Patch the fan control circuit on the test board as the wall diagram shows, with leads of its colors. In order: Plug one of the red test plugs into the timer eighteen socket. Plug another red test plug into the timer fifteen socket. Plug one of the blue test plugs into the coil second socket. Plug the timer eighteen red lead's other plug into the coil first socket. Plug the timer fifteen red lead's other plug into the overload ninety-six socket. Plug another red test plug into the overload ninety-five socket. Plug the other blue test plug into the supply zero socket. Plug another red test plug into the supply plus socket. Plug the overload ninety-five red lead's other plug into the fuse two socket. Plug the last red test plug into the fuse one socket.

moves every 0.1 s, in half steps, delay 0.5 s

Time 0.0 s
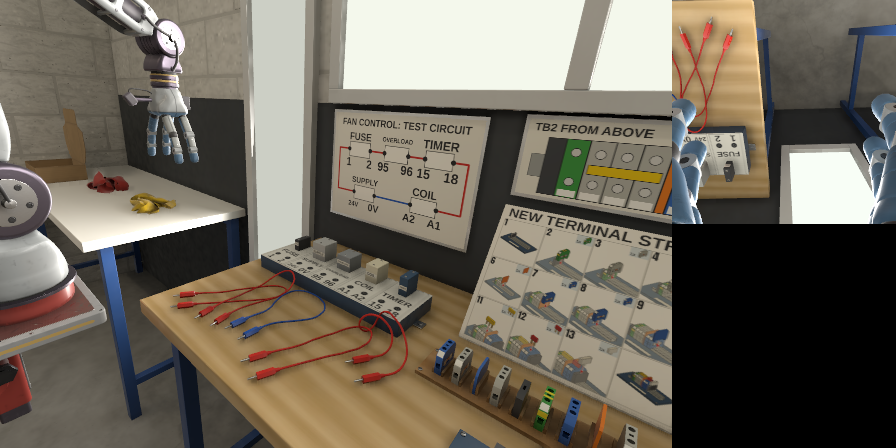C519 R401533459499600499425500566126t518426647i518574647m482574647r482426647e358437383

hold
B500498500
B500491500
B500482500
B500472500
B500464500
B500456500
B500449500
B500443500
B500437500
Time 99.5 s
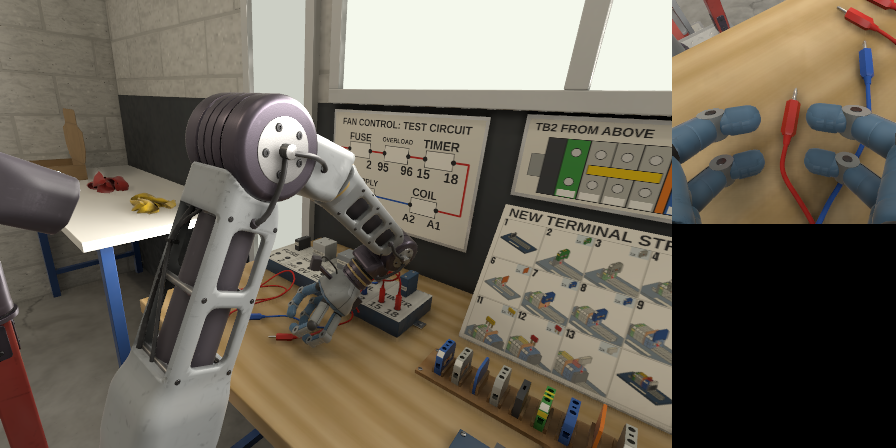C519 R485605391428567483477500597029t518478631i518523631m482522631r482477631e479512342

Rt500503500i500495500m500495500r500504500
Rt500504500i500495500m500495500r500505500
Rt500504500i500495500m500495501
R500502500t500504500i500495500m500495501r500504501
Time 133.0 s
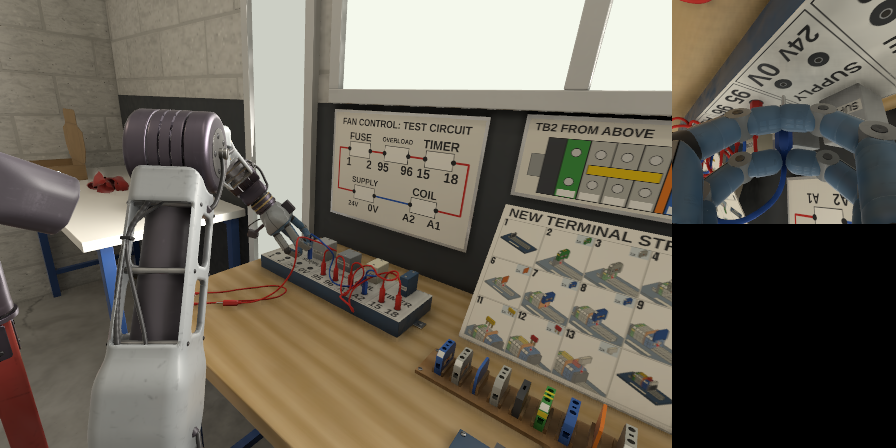C519 R486590453567574499502500600000t518494631i518503631m482509631r482490631e450518363

R502506499
R503514501
R503516501499500498500
R501516502
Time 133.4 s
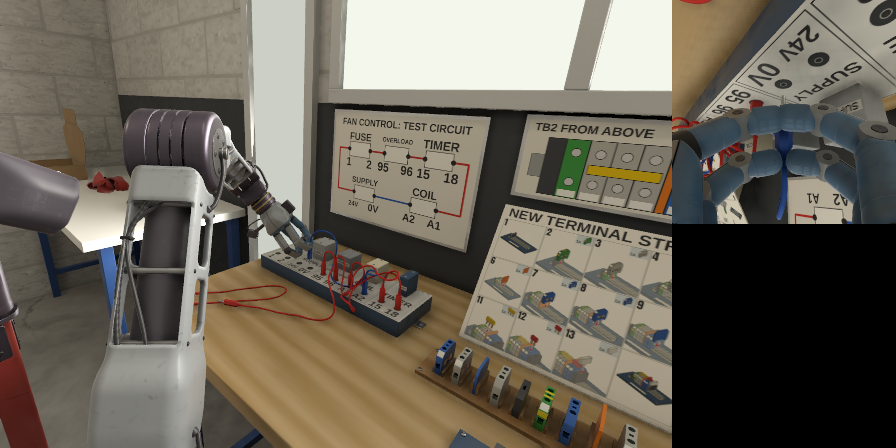C519 R486590453567574499502500600000t518494631i518503631m482509631r482490631e450518363

R500518500
R500520500
R502520499
R502526499
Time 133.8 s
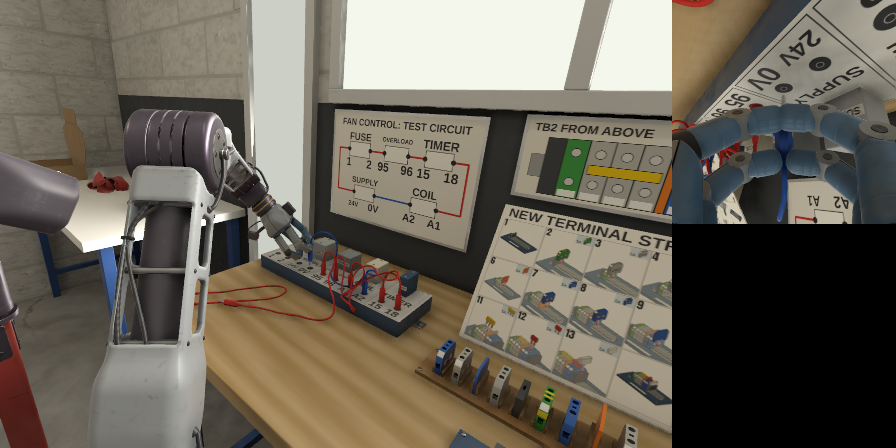C519 R486592453567574499502500600000t518494631i518503631m482509631r482490631e450518363

R504526499
R504530499t501520483
hold
Rm500472478r500528478
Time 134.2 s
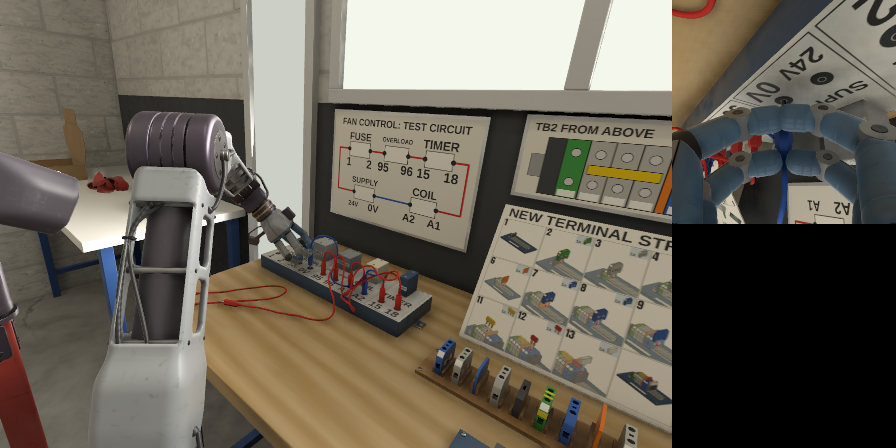C519 R486595453568573499502500600000t518494631i518503631m482509630r482490630e450519364

R504508499
R502498499t499519483i500472473
R502496499t499516487i500476479m500475483r500525483
Rt500511490i500481484m500480487r500520487
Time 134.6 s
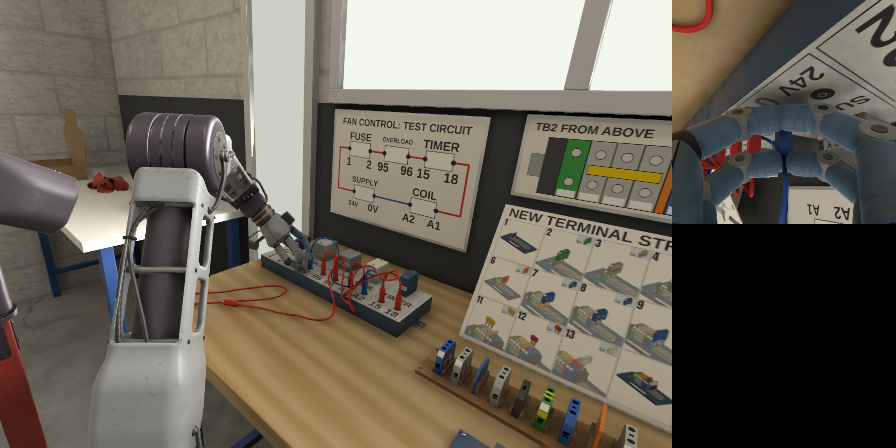C519 R486598453568573499502499600000t518494631i518503631m482509629r482490629e450519365

Rt501507493i500487489m500485491r500514491
R504498499t501503496i500493494m500491495r500509495
Rt500501498i500498497m500494497r500505497
Rt500495500i500505500m500500499r500500498
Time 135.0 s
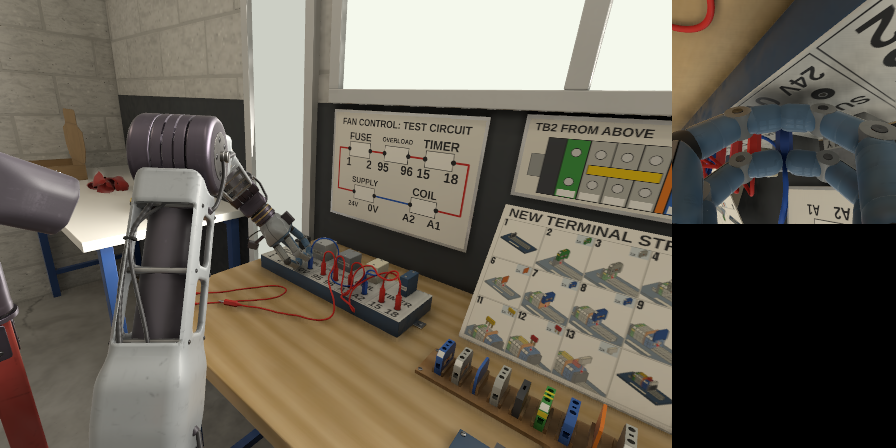C519 R486597453568573499502500600000t518494630i518503630m482509630r482491630e450519365

R502496499t500485502i500518502m500510500r500490500
R492492498t500479501i500526501m500517500r500483500
R478484496501500502500i500522501m500516501r500484501
R457476486501498512500t500492500i500512500
R437472475501496523500t500499500i500504500
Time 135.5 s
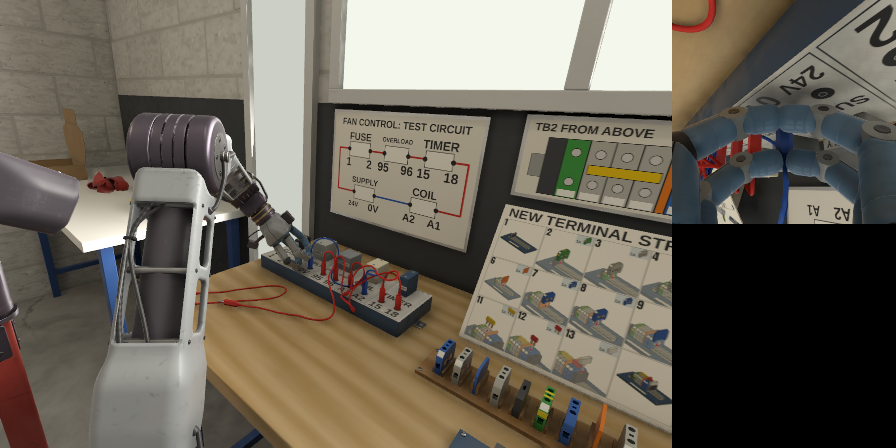C519 R486597453568573499502500600000t519492629i518503629m482509630r482491631e450519365

R426472465499492539500i500499500
R427476460498490552500t500502500i500499500
R432480456498488559500
R434486455497488560500i500499500
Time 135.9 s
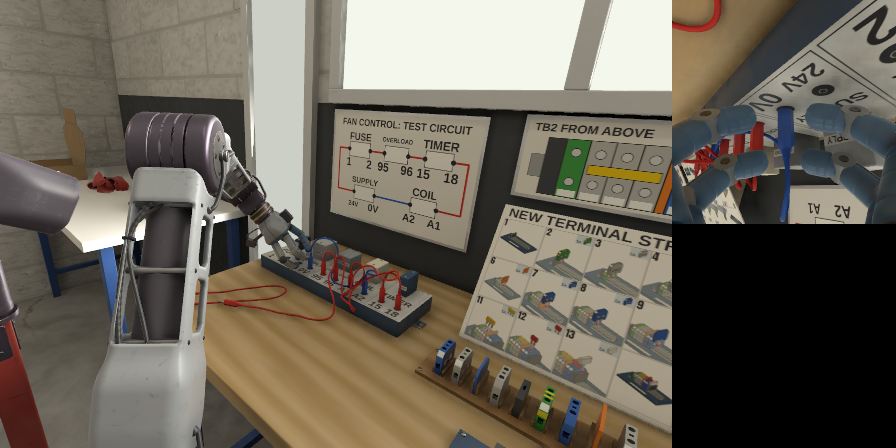C519 R484596452568574499502500600037t519472631i518525631m482522630r482478630e449519364

R438490455495488561500t500501500
R441492455493488562500i500499500
R446496454492488563500
R447500456491486562500t500501500i500499500
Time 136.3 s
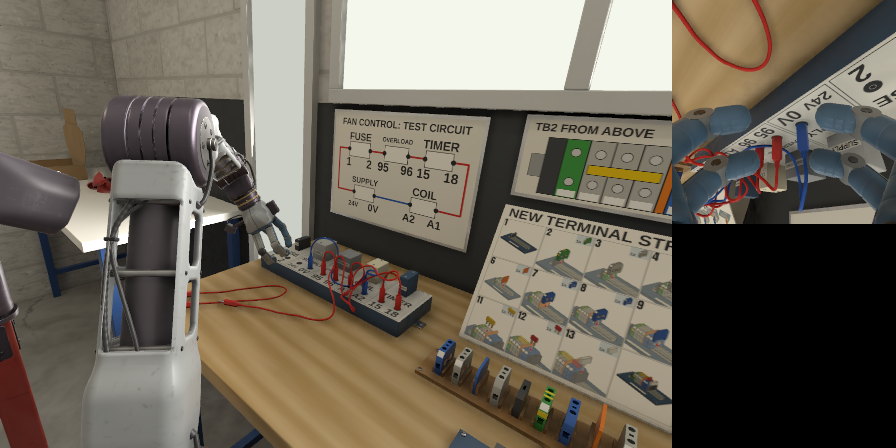C519 R469591446547588502497500600041t519471631i518528631m482526631r482474631e449513354

R452504457489486563500
R454508456486488562500
R458516458486488562500
R460520462485488560500
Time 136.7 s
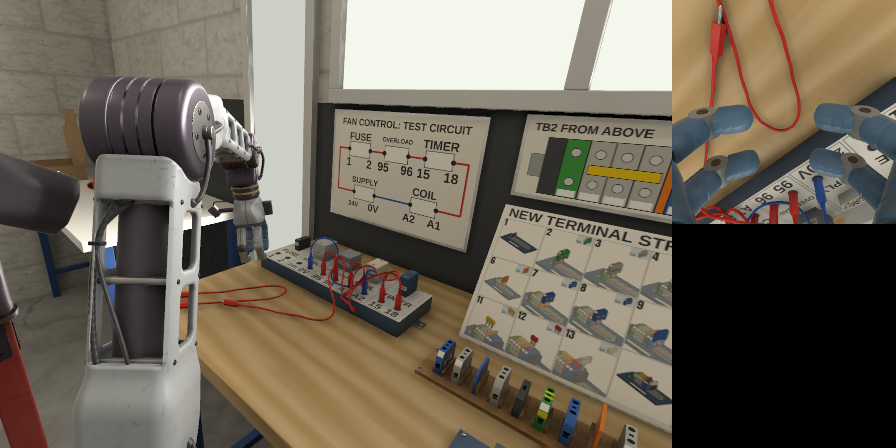C519 R457589438512599502489499599039t519473631i518528631m482526631r482474631e453509343

R469526468484488556500
R476532475486490548500
R484534484491494530500
R492528491494496513500
